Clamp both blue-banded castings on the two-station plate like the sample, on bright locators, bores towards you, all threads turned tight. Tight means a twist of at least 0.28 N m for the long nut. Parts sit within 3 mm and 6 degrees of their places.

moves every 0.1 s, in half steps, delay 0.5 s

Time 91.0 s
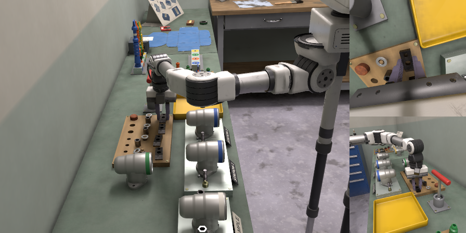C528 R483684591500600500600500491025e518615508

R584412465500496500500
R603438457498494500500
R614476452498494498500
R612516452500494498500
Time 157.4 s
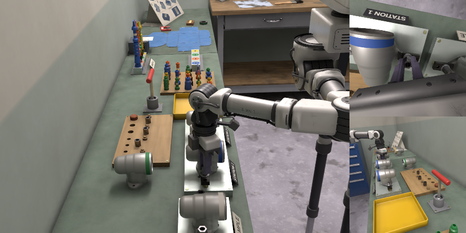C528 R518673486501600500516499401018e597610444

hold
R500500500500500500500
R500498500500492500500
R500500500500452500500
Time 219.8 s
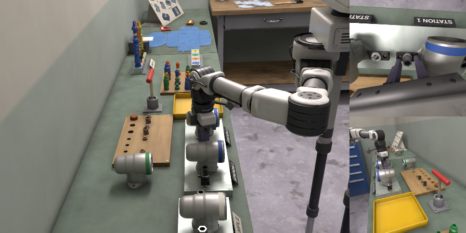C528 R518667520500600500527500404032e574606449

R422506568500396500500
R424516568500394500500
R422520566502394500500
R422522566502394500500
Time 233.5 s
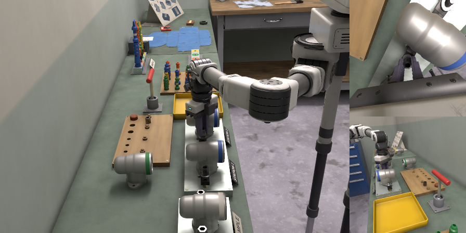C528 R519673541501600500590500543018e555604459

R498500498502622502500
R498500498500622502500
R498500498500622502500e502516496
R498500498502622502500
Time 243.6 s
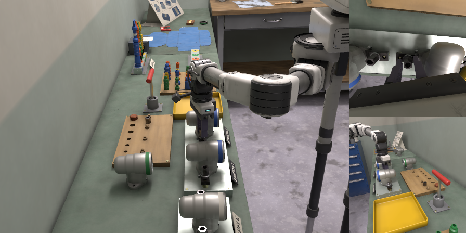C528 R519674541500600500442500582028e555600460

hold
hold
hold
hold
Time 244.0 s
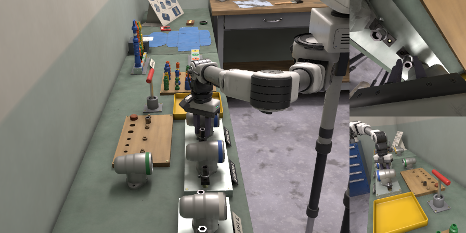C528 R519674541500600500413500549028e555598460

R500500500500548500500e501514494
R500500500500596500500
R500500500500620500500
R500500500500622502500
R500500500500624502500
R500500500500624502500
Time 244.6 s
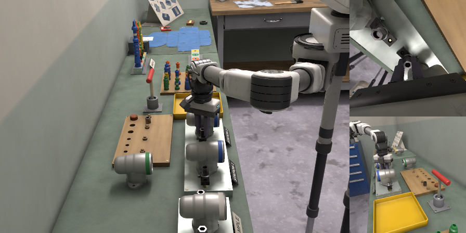C528 R519674541500600500414500551018e555598460

R500500500500622502500
R500500500500622502500
R500500500500622502500
R500500498502622502500e505520494
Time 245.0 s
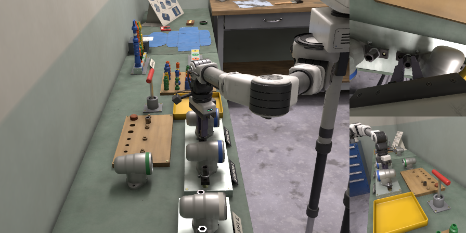C528 R519674541500600500492500600018e555602459

R500500498502622502500
R498500498500624502500
R498500498500624502500
R498500498502622502500
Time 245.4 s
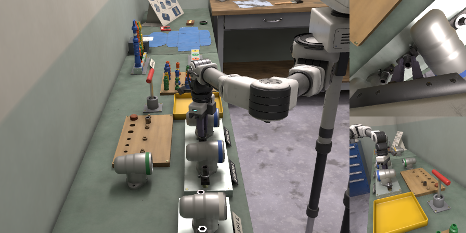C528 R519674541501600500563500577018e555604459

R498500498502622502500
R498500498500622502500
R498500498500622502500
R498500498500622502500
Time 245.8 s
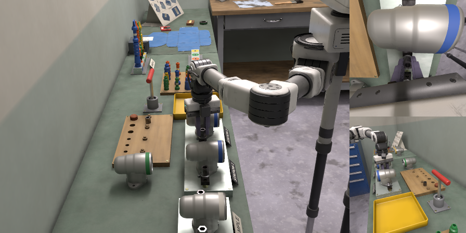C528 R519674541501600500600499501018e555607459

R498500498500622502500
R498500498502622502500e504514496
R498500498502624502500
R498500500502624502500
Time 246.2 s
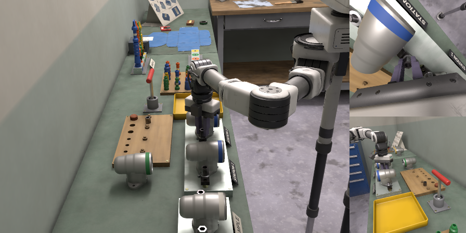C528 R519674541501600500556499417018e555608459

R498500500502622502500
R498500500502614502510
R498500500502574502500
R498500500502530502500
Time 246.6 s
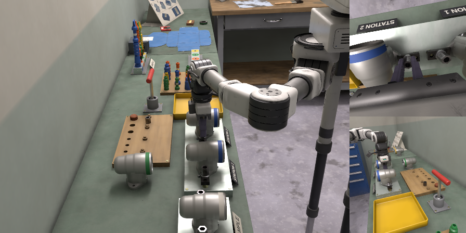C528 R519674541501600500484500401018e554610458

hold
R500500500502492500500
R500500500500450500500
R500500500500406500500e500498500
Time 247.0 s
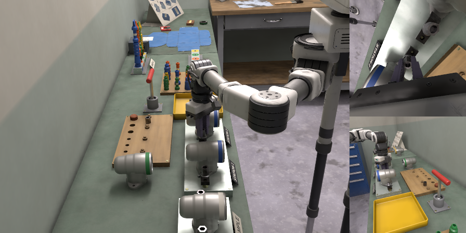C528 R519674541501600499417500445018e554611458

R500500500500384500500
R500500500502378498500
R500498500502378498500
R500500500500378500500e500494500
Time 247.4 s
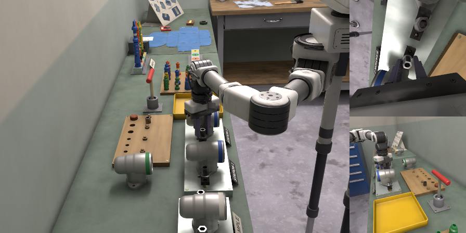C528 R519674541500600500416500445028e555611458

R500500500500378500500
R500500500500376498500
R500500500500376498500e500496498
R500500500500378500500
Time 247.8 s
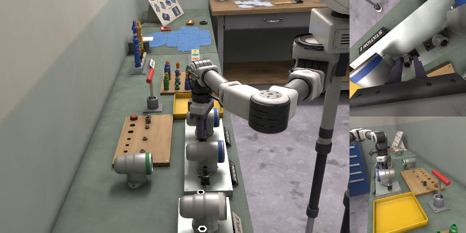C528 R519674541500600500494500400028e555610458

R500500500500378500500
R500500500500378500500
R500500500502378500500
R502500500502378500500
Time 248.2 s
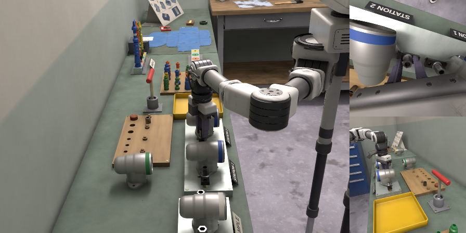C528 R519674541500600500573500431028e555608458

R502500500502376498500e502496500
R500500502500376498500
R498500500500378498500
R500500500500378500500
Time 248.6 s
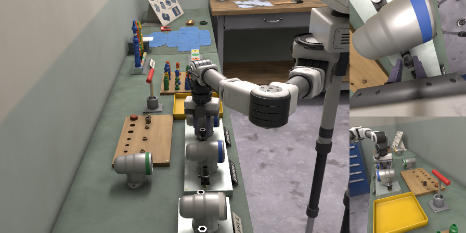C528 R519674541500600500600500500028e555606459

R500500500500378500500e502494498
R500500500500378500500
R500500500500378500500
R500500500500376500500
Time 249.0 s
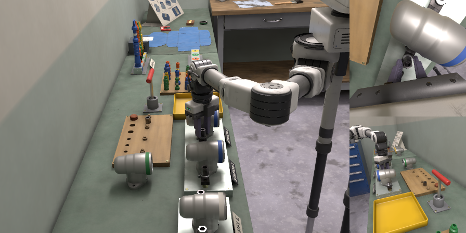C528 R519674541500600500564500577028e555604459

R500500500500376498500
R500500500500386498472e500490502
R500500500500426500500
hold
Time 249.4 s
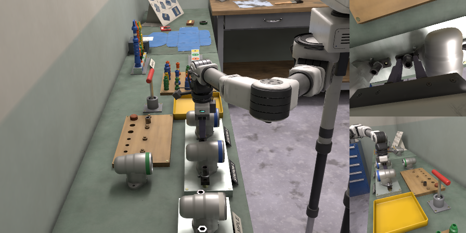C528 R519674541500600500483500598028e555602459

hold
R500500502500500500500
hold
hold
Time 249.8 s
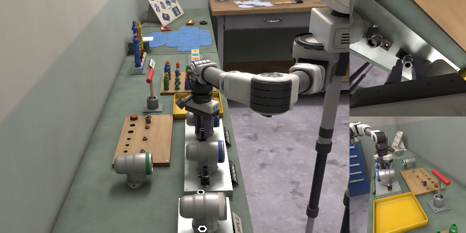C528 R519674541500600500414500551027e555599460

hold
R500500500500546500500
R500500500500592500500
R500500500500614500500
R500500500500616500500
R500500500500616500500
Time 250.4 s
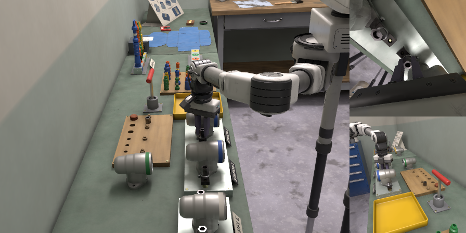C528 R519674541500600500413500549018e555599460

R500500500500616502500
R500500500500616502500
R500500500500616502500
R500500498500616502500
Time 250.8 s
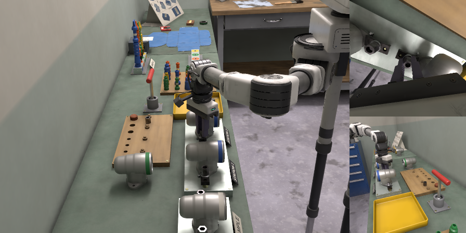C528 R519674541500600500457500590018e555601459

R500500498500616502500
R500500498500616502500e503518494
R500500498500616502500
R500500498500616502500
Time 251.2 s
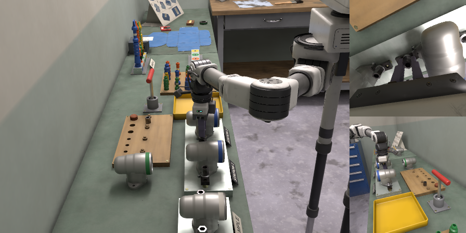C528 R519674541501600500547500588018e555604459

R498500498500616502500
R498500498502616502500
R498500498502614502500
R498500498500604502500
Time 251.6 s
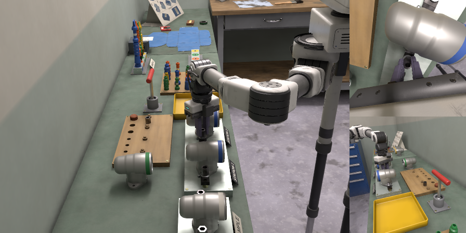C528 R519674541501600500594500535018e554607459

R498500498500592502500
R498500498500580502500
R496500498500568502500
R496500498502556502500
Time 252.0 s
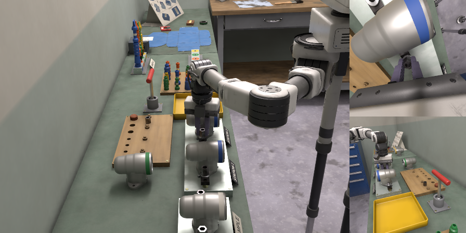C528 R519674541501600500584499446018e555608459

R496500498502546502500
R496500498502528502500
hold
R496500498500504502500
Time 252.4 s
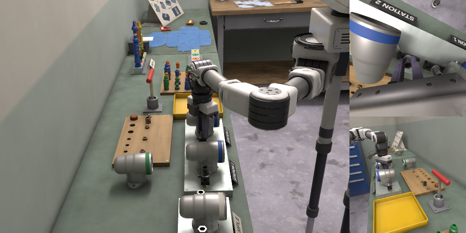C528 R519674541501600500545499411018e554609459

hold
R500500500500500500500
hold
hold
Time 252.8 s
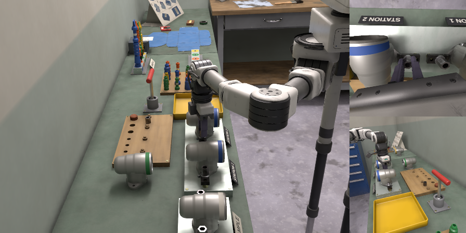C528 R519674541501600500521500402018e555609458

hold
R500500500500500500514
hold
hold
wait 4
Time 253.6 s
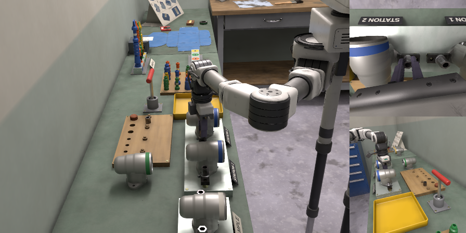C528 R519674541501600500520500402018e555609458

R498482500
R498456498500502502500
R494420501500498502500
R489394509500490500500
R464408532500466498500
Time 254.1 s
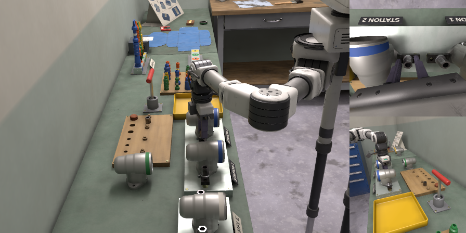C528 R519674541501600500520500402032e555609458

R435446559500436498500
R410486581500414500500
R402510588502404500500
R397520589502402500500
